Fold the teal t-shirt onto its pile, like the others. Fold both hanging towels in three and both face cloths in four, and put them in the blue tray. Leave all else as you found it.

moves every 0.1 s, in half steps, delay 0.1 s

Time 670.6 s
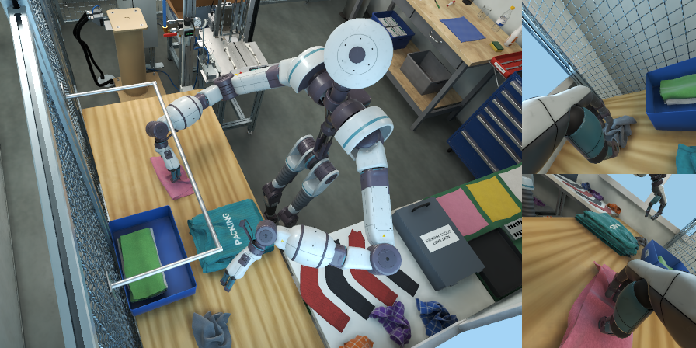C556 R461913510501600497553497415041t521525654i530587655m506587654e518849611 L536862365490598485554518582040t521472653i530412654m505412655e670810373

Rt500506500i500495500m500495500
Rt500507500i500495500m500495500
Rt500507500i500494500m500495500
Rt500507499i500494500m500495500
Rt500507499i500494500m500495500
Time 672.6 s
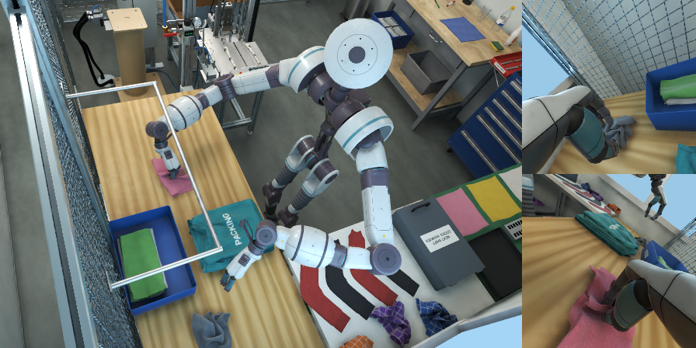C556 R461913510501600496553496415001t521540653i533561654m506563653e519849611 L536862365490598485554518582040t521472653i530412654m505412655e670810373

Rt504534487m501491496
Ri496479490m501490496
R500508500t505535487
Rt505535486m500489495
hold
Rt505536486
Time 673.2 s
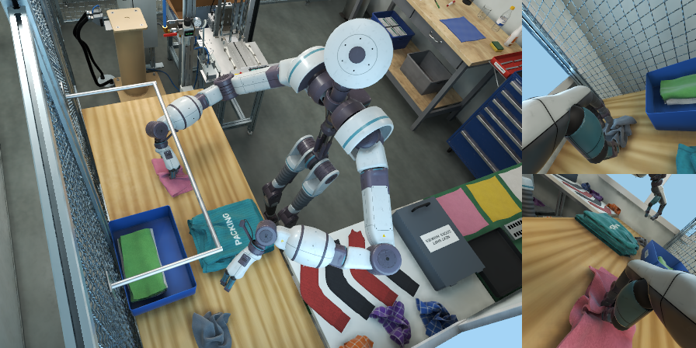C556 R461913510501600497553496415000t520541653i531560654m506562654e518849611 L536862365490598485554518582040t521472653i530412654m505412655e670810373

hold
Rm502489495
hold
hold
hold
hold
hold
R500508500
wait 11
R500496500
R502488500
R502474500
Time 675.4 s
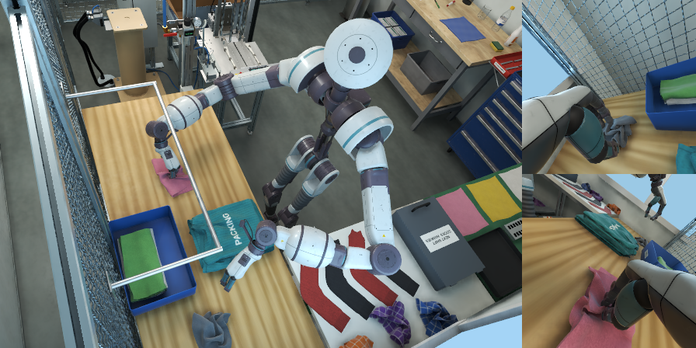C556 R461912510501600497553496415000t520541654i531561654m506561654e518849611 L536862365490598486554518582040t521472653i530412654m505412655e670810373

R502462502
R500454502
R500456502502500498500
R500456500
R500456498500502498500
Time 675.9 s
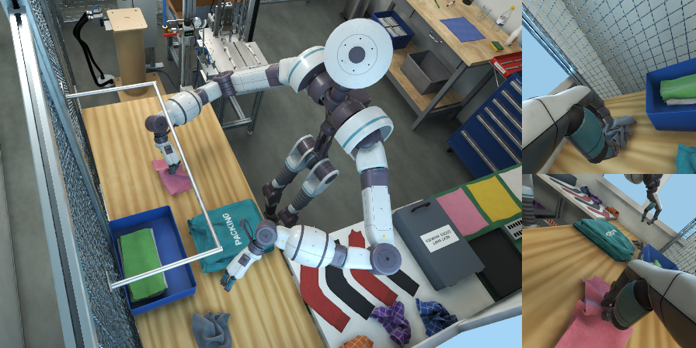C556 R461901510502600497553497415000t520541654i531561654m506561654e517846613 L536862365490598485554518582040t521472653i530412654m505412655e670809373

R502458498498504498500
R500456500498506498500
R500456498498506500500
R500456496498508500500
R502458494500508498500
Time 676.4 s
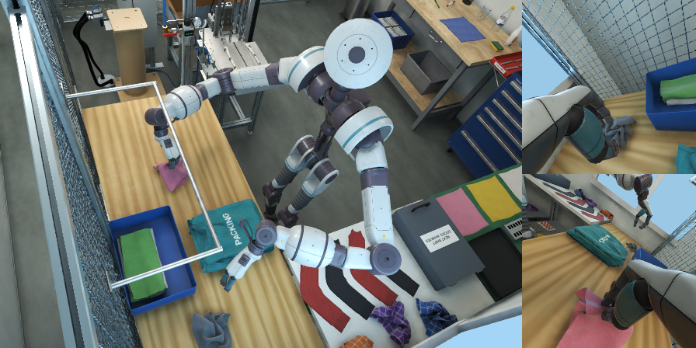C556 R461889509502600496549495413000t520541654i531561654m506561654e515843616 L536862365490598485554518582040t521472653i530412654m505412655e670809373

R500456494500506498500
R500456494498506498500
R500456496498506498500
R500458496498506498500
R500458494
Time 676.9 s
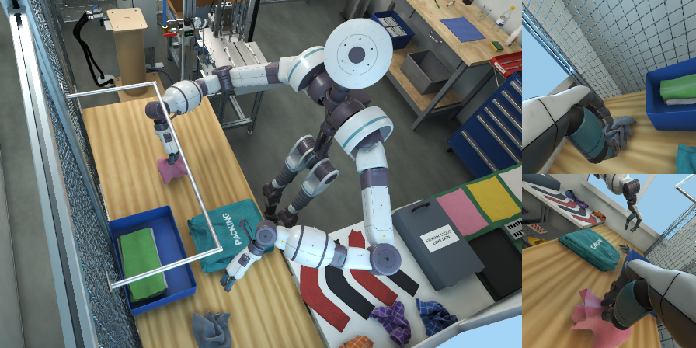C556 R461877508503600495543494410000t520542653i531561654m506561654e514841617 L536862364490598485554518582040t521472653i530412654m505412655e670810373

R500466494498504500500
R500474496
R500488498500502500500
hold
hold
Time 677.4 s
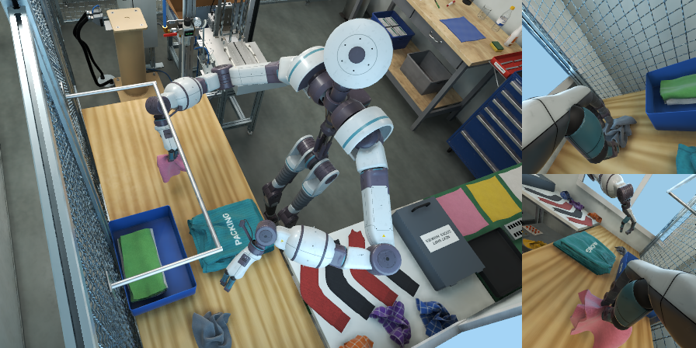C556 R461870507503600494541493409000t520542653i531561654m506561654e513839617 L536862364490598485554518582040t521472653i530412654m505412655e670810373

hold
hold
hold
hold
hold
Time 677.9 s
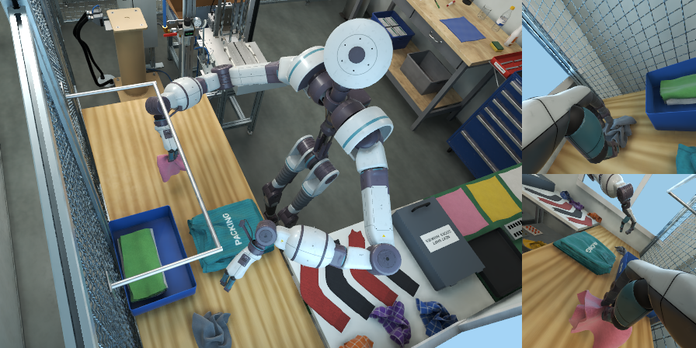C556 R461871507503600494541493409000t520542653i531561654m506561654e513839617 L536862364490598485554518582040t521472653i530412654m505412655e670810373

hold
hold
hold
hold
hold
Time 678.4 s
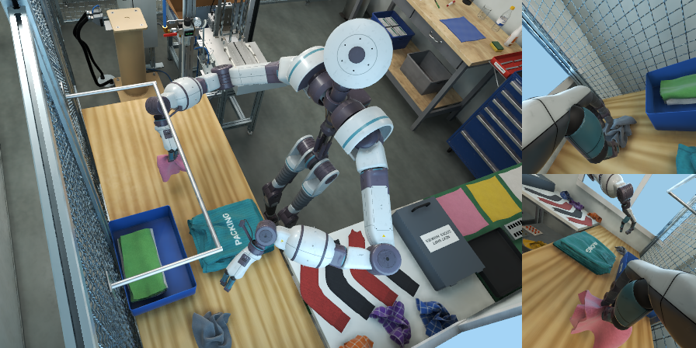C556 R461871507503600494541493409000t520542653i531561654m506561654e513839617 L536862364490598485554518582040t521472653i530412654m505412655e670810373

hold
hold
hold
hold
hold
